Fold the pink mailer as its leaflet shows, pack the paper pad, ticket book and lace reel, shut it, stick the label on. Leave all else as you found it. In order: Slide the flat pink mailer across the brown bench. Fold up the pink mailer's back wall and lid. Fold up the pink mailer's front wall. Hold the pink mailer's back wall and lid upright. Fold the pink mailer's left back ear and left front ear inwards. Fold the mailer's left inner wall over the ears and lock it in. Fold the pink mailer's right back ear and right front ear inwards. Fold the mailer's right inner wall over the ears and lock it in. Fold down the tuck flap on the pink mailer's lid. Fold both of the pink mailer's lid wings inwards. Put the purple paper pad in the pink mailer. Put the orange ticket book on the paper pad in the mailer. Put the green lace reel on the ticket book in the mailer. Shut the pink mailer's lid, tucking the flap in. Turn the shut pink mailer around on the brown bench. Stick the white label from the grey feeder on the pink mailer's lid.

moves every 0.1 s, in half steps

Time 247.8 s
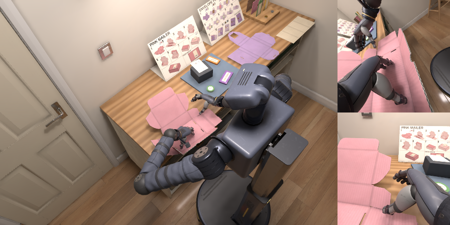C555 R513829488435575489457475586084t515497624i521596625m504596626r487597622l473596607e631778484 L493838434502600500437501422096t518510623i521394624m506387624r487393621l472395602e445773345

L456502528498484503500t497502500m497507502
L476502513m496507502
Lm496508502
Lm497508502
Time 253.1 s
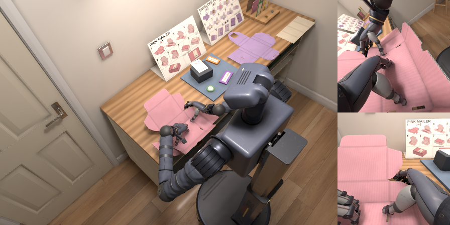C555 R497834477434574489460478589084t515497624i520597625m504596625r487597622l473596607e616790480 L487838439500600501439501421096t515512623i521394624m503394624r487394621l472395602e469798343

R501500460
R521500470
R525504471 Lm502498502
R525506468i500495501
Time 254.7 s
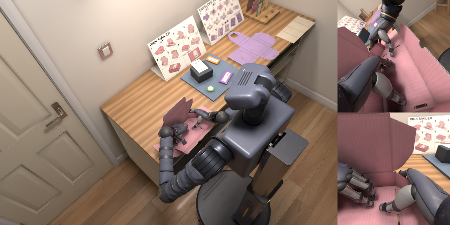C555 R502837466433573485458480589082t525499625i520595625m504596625r488597622l473597606e619793475 L487838439500600503440502420096t515512623i521394624m504393625r487394621l472395602e470798342

R497520500506488499500t479495498 L502498497
R498520499507490497500t478495498 L502486497
R501520498507494497500t476496498i500500501 L500484500m501501500e483490507
Rt475496497i501500500 L499492502m498502500e472480505
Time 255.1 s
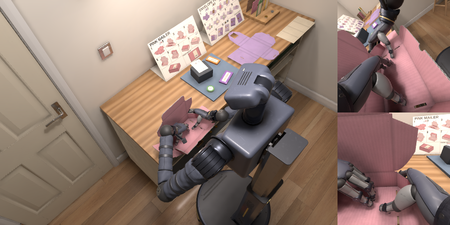C555 R501837466434573481453480586084t525498625i520597626m504596625r488597622l473597606e619792477 L488836438499600500439500421096t515512623i521394624m506391626r487394621l472395602e468797343

R504520498507498497500t473496497 L499496502t500494502i500503501m498505500r500503500l500502501e470476501
Rt471496496 L502464497t500490502i500511502m498513500r500511500l500508504e480484501
Rt470496496 L510422490t500492501i500511501m499512500r500511500l500508504e484486501
Rt470496495i501498501 L505406479503492500500i500505500m500504500r500505500e483484486
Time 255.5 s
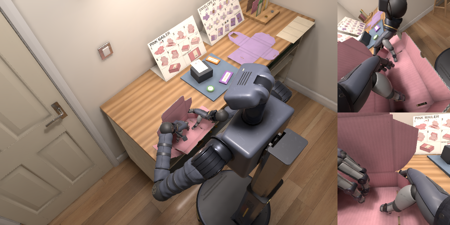C555 R501837465434572481453481586084t522498625i521597625m504596625r488597622l473597606e619791477 L489825437499600500440500420083t515503625i521405626m504404625r487404621l472403606e463793343

L496416468504480498500t500497500i500502500m500503500r500502500l500501500
Rt470496495 L487438456505472496500t500496501l500501500
Rt469496495 L477454452506466495500t500499500i500501500m500501500
Rt469496494i501497501 L462470442506464495500t500496500i500501500m500501500l500500501
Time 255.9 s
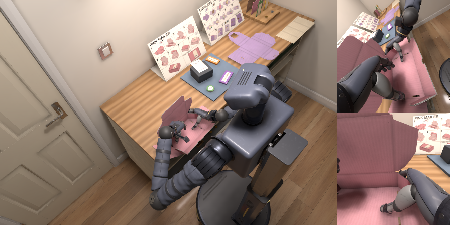C555 R500837465434572481454481586084t522498625i521597625m504596625r488597622l473597606e619792477 L486812427501600505459505409079t516500625i521406626m504405626r487405621l472404606e461789332

Rt469496494i501497501 L446480433505466496500t500488501i500505501m500502500
Rt468496494 L432488426504470498500t500501500i500499500m500501500
Rt468496494i502496501 L425492423503474500500i500498499
L422496423503474500500t499507499m500499500e504408393
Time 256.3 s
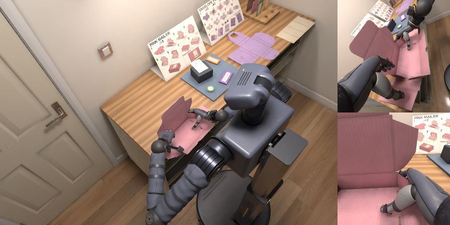C555 R500837465434572481454481587085t521497625i521597626m504596625r488597622l473597606e619792477 L471809411501600509480509402077t515499625i521406626m504406626r487405621l472404607e461776308

Rt468496493i502496500 L423496425503474500500e509398404
L435502433503476500500t500501499e511398422
Rt468495493i501496500 L452508447504480498500e511412442
L463512455508482496500
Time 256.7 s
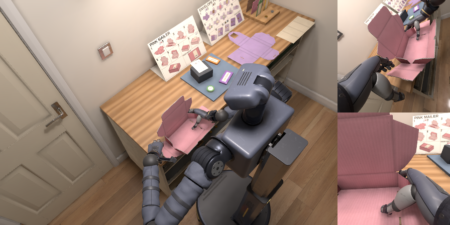C555 R500836465434572480454481587084t520497624i521595625m504596625r488597622l473597606e619792477 L458810397501599513497513401080t515500624i521405625m504406626r487405621l472404607e463755291

Rt471495494 L466522454511478495500
Rt472495494i501498501 L467532445515472493500
Rt473495494i501499501 L478540448519470497500
L494544459522470500500
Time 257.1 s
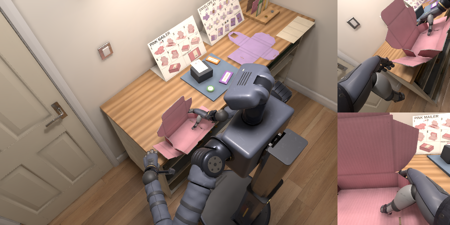C555 R500836465434572481454481587085t521497624i521596625m504596625r488597622l473597606e619792477 L453817387500597526517526405080t515501624i521405625m504406626r487405621l472404607e480760281

Rt473495495 L513546475525472503500
Rt474495495 L525548486525474506500
Rt476495496 L528548491525474506500
L529546493527476507500
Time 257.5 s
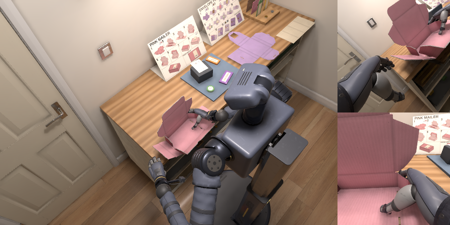C555 R500837465434572481454480586084t522497625i522596625m504596625r488597622l473597606e619792477 L457826384490589544534544417080t515501624i521405625m504406626r487405621l472404607e501767277

Rt477495496 L529546493524474507500e496482492
Rt475494496 L531546495521472508500e516510501
Rt474495496 L538532509520470509500e571548513
Rt474496496 L544520524518468510500e620572528
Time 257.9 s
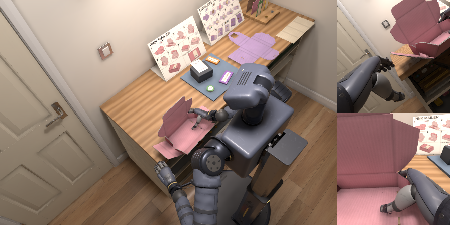C555 R500837465434573481453480586084t522497624i522596626m504596625r488597622l473597606e619791477 L464834385474581553547559434080t515501624i521405625m504406626r487405621l472404607e506769277

Rt473496495i500498501 L549512534516466509500e638574543
L550512537513466509500e627562552
Rt472496495 L542496534508466503500e630542559
Rt475496495i500497500 L534470528503468492500e650520568
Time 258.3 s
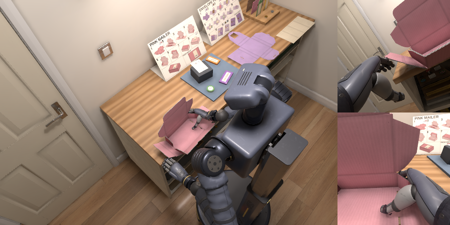C555 R501836465434572481454481586085t521497624i521596626m504596625r488597622l473597606e619792477 L474834392457575550559565453080t515501624i521405625m504406626r487405621l472404607e535782288

Rt477497496 L528450522501472488500e654500576
Rt476497496i500498500 L527446521500472490500e623492571
Rt477496496 L532456527501476496500e573492549
Rt477496496 L540472537505482506500e516504519
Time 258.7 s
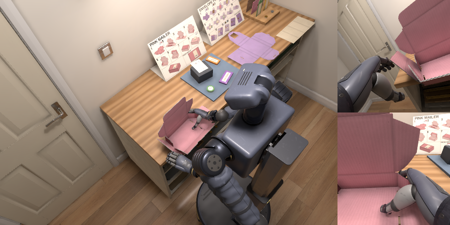C555 R501837465434573481453480586084t522497624i521596625m504596625r488597622l473597606e619792477 L481824397453577543571562466080t515501624i521405625m504406626r487405621l472404607e560781302

Rt478495496i500499500 L545480544508486513500e478518500
Rt479495496 L537486538508486513500e472526505
Rt480495497 L527494531504482508500i502500501e486526520
Rt481496497 L519500528501480506500e497528532
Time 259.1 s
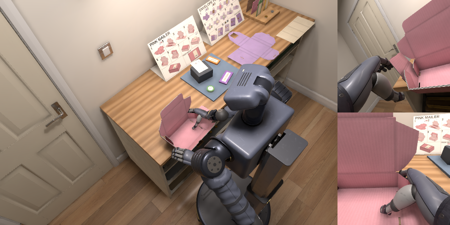C555 R501836466435573480453481586087t522496624i520598625m504596625r488597622l473597606e619791478 L486821402441571539570569480081t515501624i516404625m504405625r487405621l472404607e557786304

Rt483496497 L518502527498480506500i504502501e499528536
Rt484496497 L515502530499478512500i505503501e492536543
Rt485497498i501495502 L510498534502478518500i505501500e480544550
R508522496508502499500t485497498 L500498534503488517500i505500500e465542536
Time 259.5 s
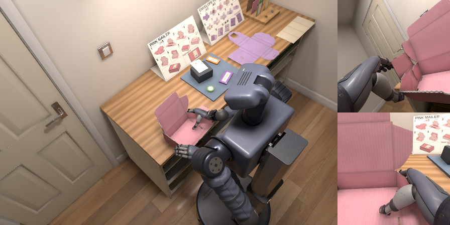C555 R501837466435573481453481586089t524495623i521600625m504596625r488597622l473597606e619791478 L489821408429564530566575493079t514501624i520408626m504405626r487405621l472404607e555793312

R508522496507508500500t486497498i501493502 L485498531500502510500i505499500e451536514
R509522494507510500500t487497498 L478500528499512504500i505498500e441530500
R509522494508510499500t488497498i501492501 L477502526499514502500t502499501e439526496
R506520495508508499500t488497499 L482504519i502500500e454518500
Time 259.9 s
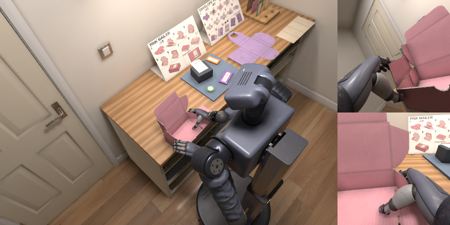C555 R502837466434573486459480589086t525495623i521596625m504596625r488597622l473597606e619793475 L485820413429562535562577490082t514502624i524406626m504405626r487405621l472404607e544799314

L489504512
L495504507497502500500t503498501
Lt502498501i498501500r500504500l500502501
Rt488497499 Lt502493501i497504501m500502500r500505500l500505502
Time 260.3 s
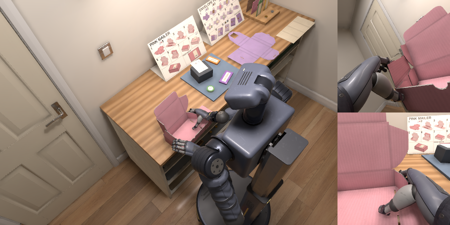C555 R502837466433573486460480589087t526495623i521596625m504596625r488597622l473597606e619793475 L485820414430562535562577489081t514502625i523405625m504406626r487407621l472405607e542800314

Rt488498499 Lt501488501i498506501m500503500
Rt489498499 Lt501483501i499509501m500504500
Rt490499500 Lt501486501
Rt490500500 Lt501493500i501504500r500502500l500501500
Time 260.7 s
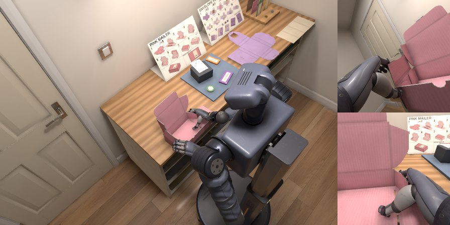C555 R502837466433573487460480589087t526494622i522596625m504596625r488597622l473597606e619793475 L485820414430562535562577488066t513492626i521412626m504409626r487410621l472409609e542800314

R501518496t488501500 Lt502499500i500500499r500503500l500502501
Ri500494501
Rt488502501 L499502494500498500500t502502500i500499500r500502500l500502500e495500497
L514504473498492496500t502502499r500502500l500502500e490496483
